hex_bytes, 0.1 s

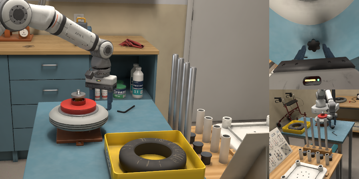R -112 487 1319, 0 100 0, -95 0 32, 59. Base. Camera 534, 1 30 95, 100 -4 0

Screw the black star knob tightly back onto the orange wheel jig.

80080384E800800800769800800800
